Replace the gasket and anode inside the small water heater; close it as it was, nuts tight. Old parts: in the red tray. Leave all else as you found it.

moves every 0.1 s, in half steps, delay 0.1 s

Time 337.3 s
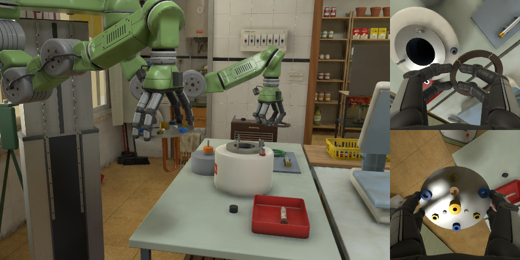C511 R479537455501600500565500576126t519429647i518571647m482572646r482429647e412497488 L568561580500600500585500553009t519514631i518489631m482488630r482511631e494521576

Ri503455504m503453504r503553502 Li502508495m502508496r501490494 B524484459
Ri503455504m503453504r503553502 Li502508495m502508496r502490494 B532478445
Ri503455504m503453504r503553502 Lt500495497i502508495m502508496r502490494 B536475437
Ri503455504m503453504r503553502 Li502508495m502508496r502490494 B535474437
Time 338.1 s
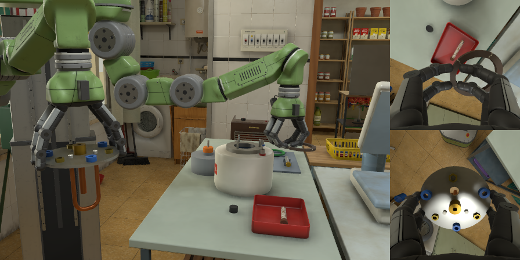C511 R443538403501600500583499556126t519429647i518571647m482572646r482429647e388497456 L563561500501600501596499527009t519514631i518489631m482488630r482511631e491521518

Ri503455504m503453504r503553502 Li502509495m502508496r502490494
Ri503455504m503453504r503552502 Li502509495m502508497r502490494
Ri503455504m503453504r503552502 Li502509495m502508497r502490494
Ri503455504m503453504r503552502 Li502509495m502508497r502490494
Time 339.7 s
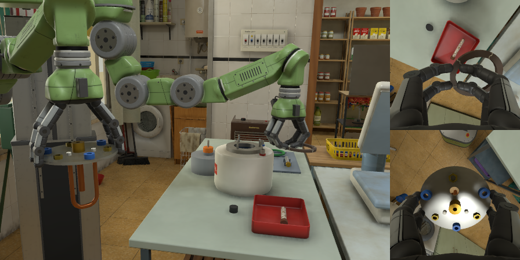C511 R444538405500600500583500556126t519429647i518571647m482572646r482429647e388497455 L563561501500600500596500527009t519514631i518489631m482488631r482511631e491521518

Ri503455504m503453504r503552502 Li502509494m502508496r502490494 E566500
Ri503455504m503453504r503552502 Li502509494m502508496r502490494
Ri503455504m503453504r503552502 Li502509494m502508496r502490494
Ri503455504m503453504r503552502 Li502509494m502508496r502490494
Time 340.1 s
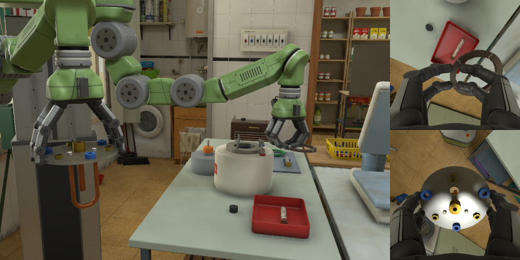C511 R444538405500600500583500556126t519429647i518571647m482572646r482429647e388497455 L564561501500600500596500527009t519514631i518489631m482488631r482511631e491521518

Ri503455504m503453504r503552502 Li502509494m502508496r502490494
Ri503455504m503453504r503552502 Li502509494m502508496r502490494
Ri503455504m503453504r503552502 Li502509494m502508496r502490494
Ri503455504m503453504r503552502 L496498502i502509494m502508496r502490494
Ri503455504m503453504r503552502 L494512501499486498500i502509494m502508496r502490494
Ri503455504m503453504r503552502 L489532501496470495500i502509494m502508496r502490494e486532502
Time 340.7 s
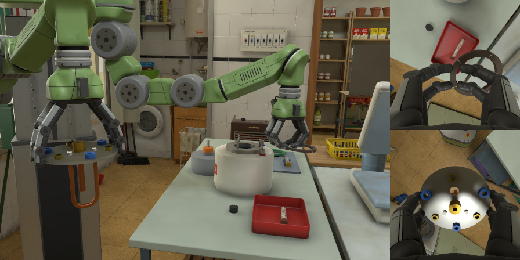C511 R444538405500600500583500556126t519429647i518571647m482572646r482429647e388497455 L564562501500600500596500529009t519514631i518489631m482488630r482511631e491523518

Ri503455504m503453504r503552502 L486554498492452493500i502509494m502508496r502490494
Ri503455504m503453504r503552502 L484568499490438489500i502509494m502508496r502490494
Ri503455504m503453504r503552502 L481582498490428489500i502509494m502508496r502490494
Ri503455504m503452504r503552502 L480588496488422488500t500495496i502509494m502508496r502490494
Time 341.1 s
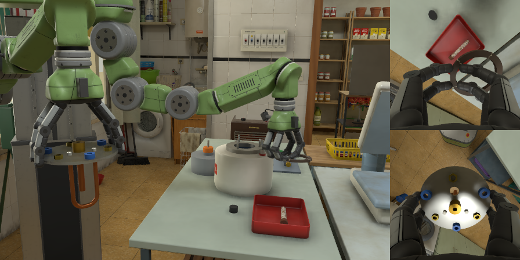C511 R444538405500600500583500556126t519429647i518571647m482572646r482429647e388497455 L561575501507600496578497562009t519514631i518489631m482488630r482511631e484538520

Rt498533504i503456504m503452504r503552502 L482586495488424488500i502509494m502508496r502490494
Ri503456504m503452504r503552502 L482576495490430489500i502509494m502508497r502490494
Ri503456504m503452504r503552502 L485560496492444493500i502509494m502508497r502490494
Ri503455504m503452504r503552502 L488544499493460495500i502509494m502508496r502490494
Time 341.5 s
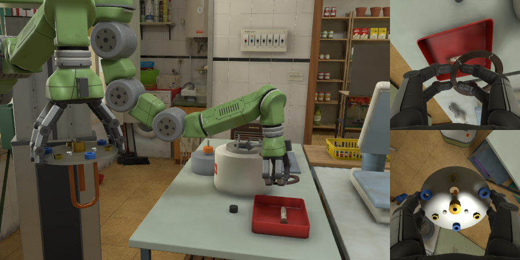C511 R444538405500600500583500556126t519429647i518572647m482572646r482429647e388497455 L558593499517598495536498593009t519514631i518489631m482488631r482511631e474551521

Ri503455504m503452504r503552502 L494522501496476495500i502509494m502508496r502490494
Ri503455504m503452504r503552502 L495506503i502509494m502508496r502490494
Ri503455504m503452504r503552502 L496498502i502509494m502508496r502490494
Ri503455504m503452504r503552502 Li502509494m502508496r502490494
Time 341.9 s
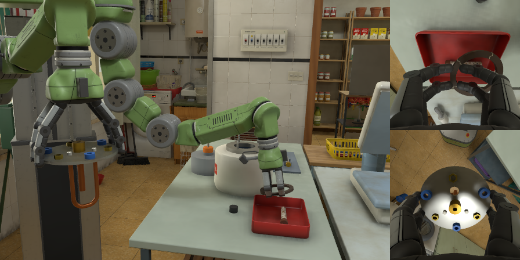C511 R444538405500600500583500556126t519429647i518572647m482572646r482429647e388497455 L558597499520598495522500598009t519514631i518489631m482488631r482511631e472553521

Ri503455504m503452504r503552502 Li502509494m502508496r502490494
Ri503455504m503452504r503552502 Li502509494m503508496r502490494
Ri503455504m503452504r503552502 Lt500495497i502509494m503508496r502490494
Ri503455504m503452504r503551502 Li502509494m503508496r502490494
Ri503455504m503452504r503551502 Li503509494m503508496r503490494
Ri503455504m503452504r503551502 Li503509494m503508496r503490494
